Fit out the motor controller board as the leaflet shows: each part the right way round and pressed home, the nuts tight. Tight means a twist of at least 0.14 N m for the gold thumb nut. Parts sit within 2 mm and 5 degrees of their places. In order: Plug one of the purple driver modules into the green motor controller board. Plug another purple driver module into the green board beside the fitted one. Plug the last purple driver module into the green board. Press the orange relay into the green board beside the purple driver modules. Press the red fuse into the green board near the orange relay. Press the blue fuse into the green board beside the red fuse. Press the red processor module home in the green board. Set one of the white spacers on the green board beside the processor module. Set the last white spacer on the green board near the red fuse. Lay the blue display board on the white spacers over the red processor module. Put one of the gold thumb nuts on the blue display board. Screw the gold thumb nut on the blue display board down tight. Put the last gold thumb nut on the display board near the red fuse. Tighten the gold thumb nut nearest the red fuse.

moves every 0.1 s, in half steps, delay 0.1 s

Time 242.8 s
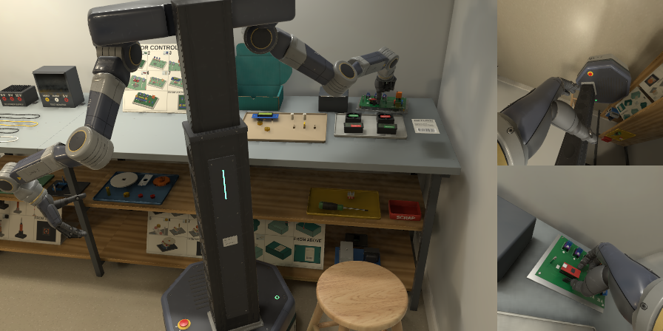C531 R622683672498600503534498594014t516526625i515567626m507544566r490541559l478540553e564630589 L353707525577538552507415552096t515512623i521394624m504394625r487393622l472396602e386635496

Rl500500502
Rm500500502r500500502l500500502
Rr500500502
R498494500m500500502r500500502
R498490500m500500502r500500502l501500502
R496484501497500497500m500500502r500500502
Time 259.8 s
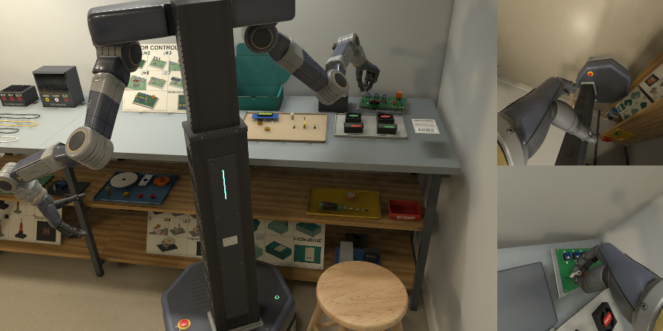C531 R607673677500600500586500552002t515537624i524554625m506554625r490543556l478542551e558638591 L353707525577538552507415552096t515512623i521394624m504394625r487393622l472396602e386635496

R496502499501500487500
R496504501500500490500
R498506500
R498508500
R500510500
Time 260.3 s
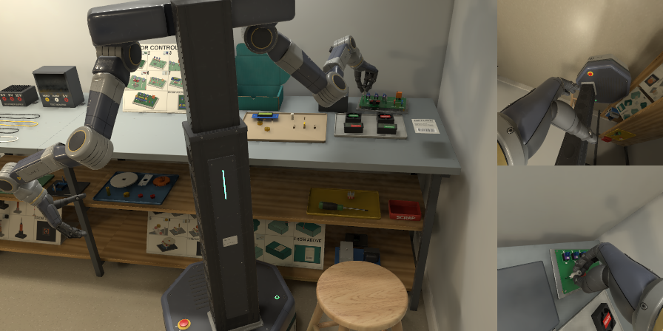C531 R607673677507600500585494552002t515537624i524554625m506554625r490543556l478542551e556639590 L353707525577538552507415552096t515512623i521394624m504394625r487393622l472396602e386635496

R500510500
R500510498
R500510498
R500510500
R498512500
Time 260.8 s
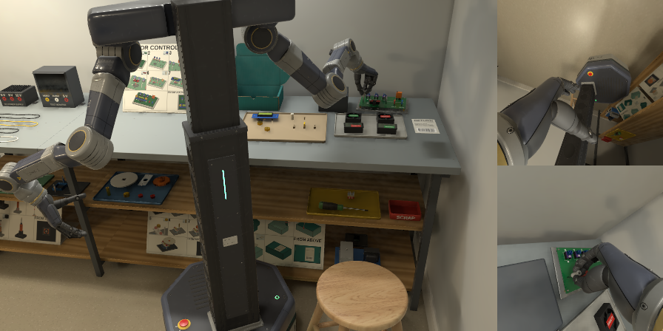C531 R607676677506600500585495552002t515537624i524554625m506554625r490543556l478542551e556640589 L353707525577538552507415552096t515512623i521394624m504394625r487393622l472396602e386635496

R498512500
R500510498
R500510500
R500510500
R500510500
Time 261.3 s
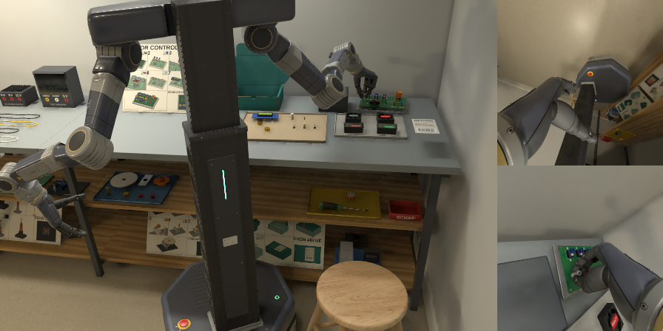C531 R607680677506600500585495552002t515537624i524554625m506554625r490543556l478542551e555641589 L353707525577538552507415552096t515512623i521394624m504394625r487393622l472396602e386635496

R500510498
R500510498
R500510500t503509497
R498506500
R498502500
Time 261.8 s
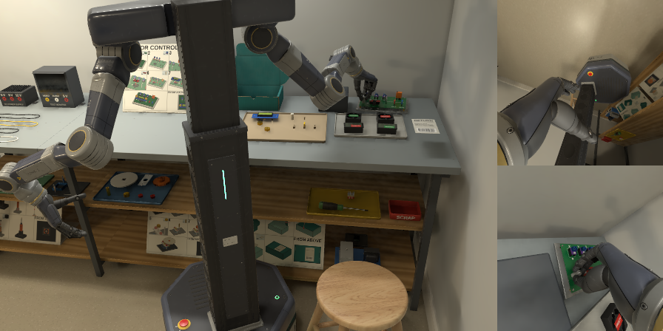C531 R607683677506600500585495552002t515537624i524554625m506554625r490543556l478542551e554642589 L353707525577538552507415552096t515512623i521394624m504394625r487393622l472396602e386635496

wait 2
Rt501505499i499496499m500498500
Rt500501500i500499500m500499500
Rt500499500i500501500m500501500
Rt500498500i500503500m500503500
Rt500496500i500504500m500504500
Rt500492500i501509500m500510500r500499502l500499501
Rt500490500i500511500m500512500r500498504l501498503
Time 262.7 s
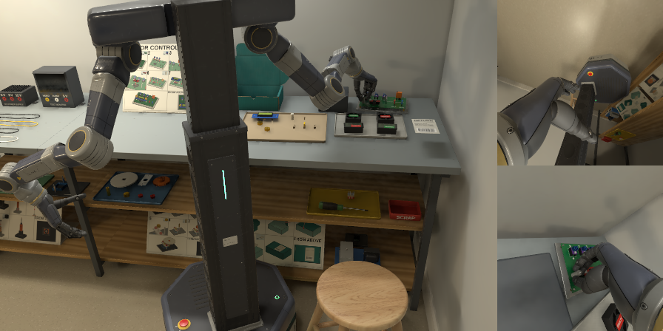C531 R607683677506600500585495552008t515534624i524557625m506557625r490543556l478542551e554642589 L353707525577538552507415552096t515512623i521394624m504394625r487393622l472396602e386635496

Rt500493500r500496505l501498506
Ri499505500r500499506l500499504
Rr500500504l500500502
Rr500501503l500500502
Rr500500502
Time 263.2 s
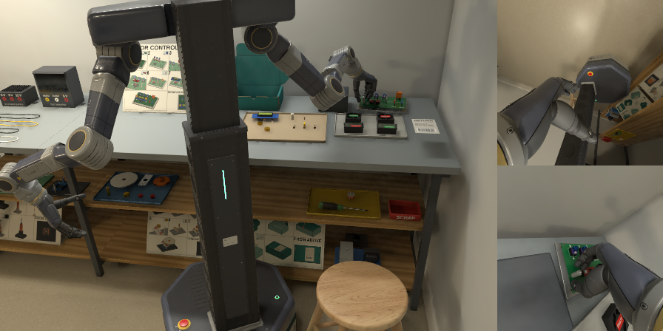C531 R607683677506600500585495552028t515525624i524568625m506568625r490541563l478540556e554642589 L353707525577538552507415552096t515512623i521394624m504394625r487393622l472396602e386635496

R500498500m500501500r500500502
R500494498l501500501
R500488498r500500501l501500501
R500482500
R500478500l500499501
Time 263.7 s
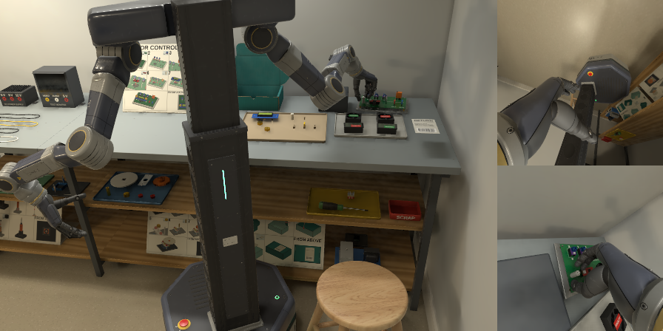C531 R607681677506600500585494552029t515525624i524568625m506569625r490541565l479540558e554642589 L353707525577538552507415552096t515512623i521394624m504394625r487393622l472396602e386635496

R500476500
R498464498e504496501
R493444497
R476430493500498500500
R445426483500494502500
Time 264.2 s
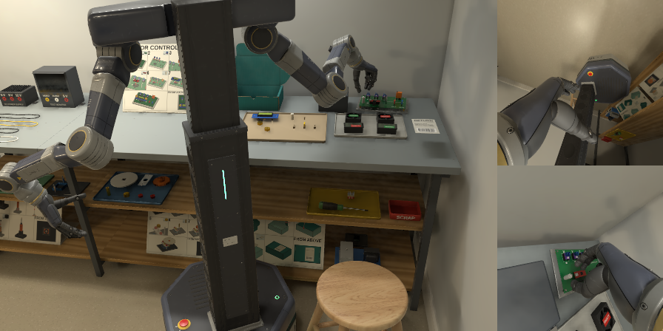C531 R606670676507600500585494552029t515525624i524568625m506569625r490541566l478539559e556640589 L353707525577538552507415552096t515512623i521394624m504394625r487393622l472396602e386635496

R414442474499490504500
R395468468497486507500e478522474
R386488467497484507500e468532474
R384498466495484507500e464534475
R384502466497486505500
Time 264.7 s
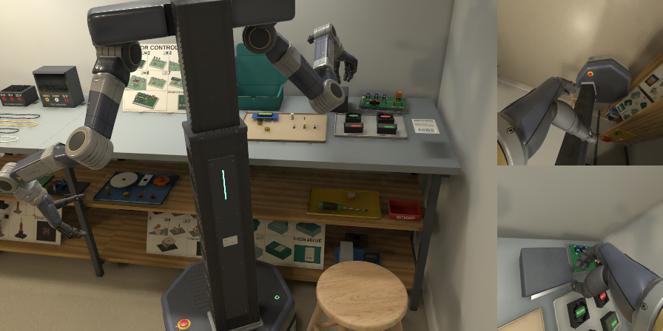C531 R580660669503600500579497561029t515525624i524568625m506569625r490541566l478539559e553643583 L353707525577538552507415552096t515512623i521394624m504394625r487393622l472396602e386635496

R382502466499486504500
R382502464499486504500
R382502464498486502500
R388512467498484502500
R399528471498484502500
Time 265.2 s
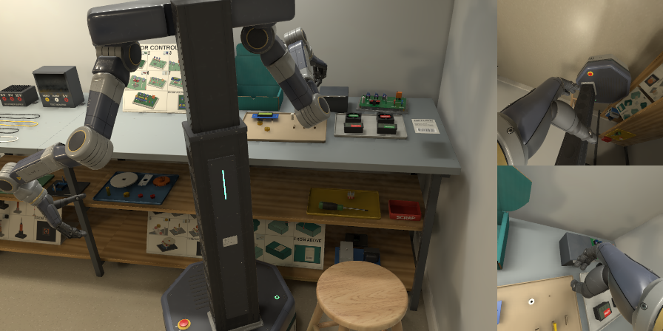C531 R548660659501600500570499571029t515525624i524568625m506569625r490541566l478539559e541652577 L353707525577538552507415552096t515512623i521394624m504394625r487393622l472396602e386635496

R413544476500488502500e441522455
R439560483500494502500e470502445
R465570489e499486447
R485566495e510480459
R496552499e511484473
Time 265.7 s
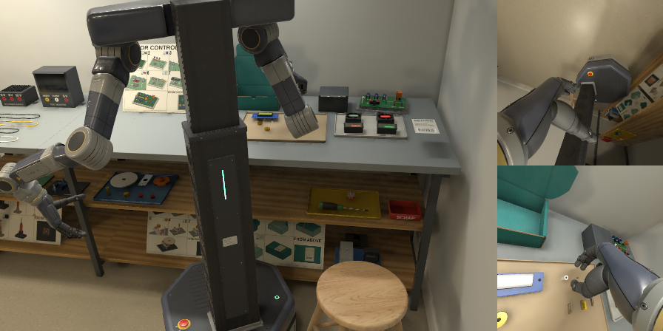C531 R531675654501600500565500576029t515525624i524568625m506569625r490541566l478539559e531655564 L353707525577538552507415552096t515512623i521394624m504394625r487393622l472396602e386635496

R498534500
R500520500
hold
R500502500
hold
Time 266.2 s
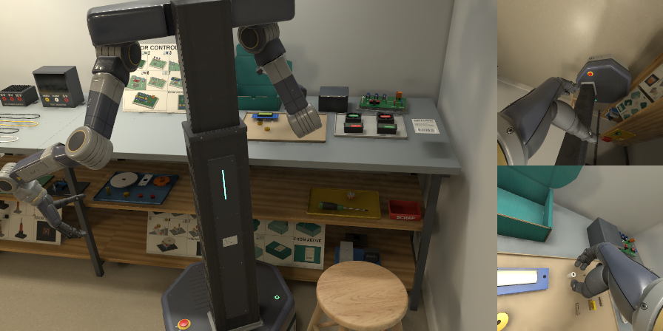C531 R531681654500600500565500576029t515525624i524568625m506569625r490541566l478539559e532652560 L353707525577538552507415552096t515512623i521394624m504394625r487393622l472396602e386635496

hold
hold
hold
hold
R502500502
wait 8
R500512502i500498500m500499500
R500524502t500504500i500495500m500495500
R502526502
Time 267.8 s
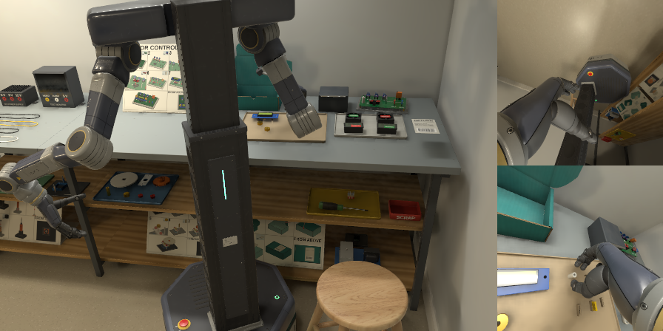C531 R531683654500600500565500576028t515525624i524567625m506569625r490541566l478539559e532652560 L353707525577538552507415552096t515512623i521394624m504394625r487393622l472396602e386635496

R502520502
R500514500t500501500m500499500
Rt500504499i499497499m500498499r500500499l501500499
R500502500t500499500i500499500m500499500r500500501l501500500
Rt500504499i500498499m500498499r500500499l500500499
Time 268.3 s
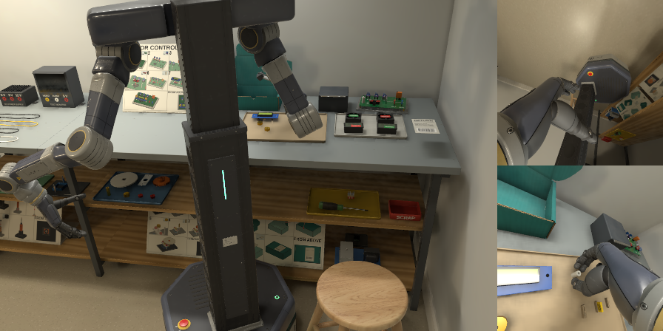C531 R531687654500600500565500576018t515530624i523562625m506564625r490541565l479539559e533652559 L353707525577538552507415552096t515512623i521394624m504394625r487393622l472396602e386635496

Rt501507498i500497499m500496499r500500497l500501498
Rt500499500i500501500m500500501r500500501l500500501
Rt500498501i500500501m500499501r500500502
Rt499499502i500499501m500497501
Ri500497500m500495500
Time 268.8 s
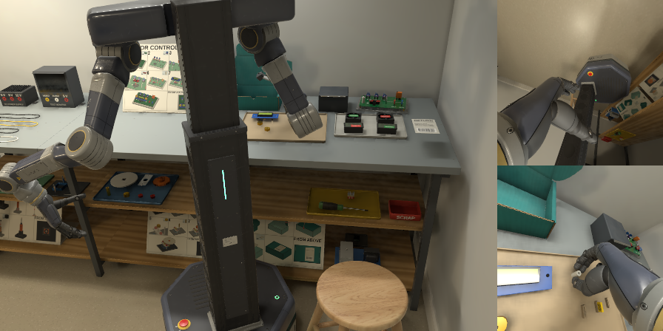C531 R531687654500600500565500576016t515531624i524562625m506562625r490540566l479539560e533652559 L353707525577538552507415552096t515512623i521394624m504394625r487393622l472396602e386635496

Rt500503501i500495500m500495500
Rt500505500i500496500m500495500
Rt500505500i500496500m500495500
Rt500506500i500495500m500495500
Rt500500499i500495500m500500499
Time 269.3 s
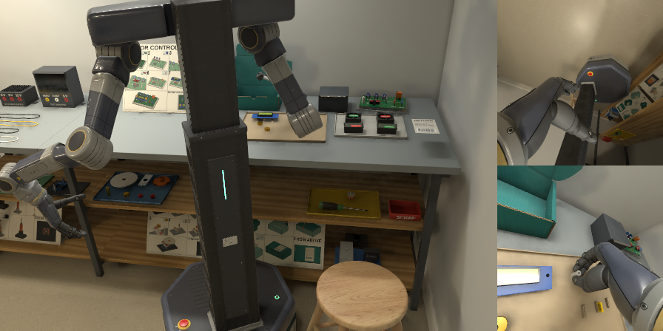C531 R531687654500600500565500576005t515535625i524556625m506555626r490541566l479539560e533652559 L353707525577538552507415552096t515512623i521394624m504394625r487393622l472396602e386635496

Rt500504498i500499499m500498498r500500499
Rt501509497i499498499m500496498r500500498l500501498
Rt501511497r500500497l501500497
Rt501509498i499497499r500500497l501500497
Ri499496498r500500497l501500497
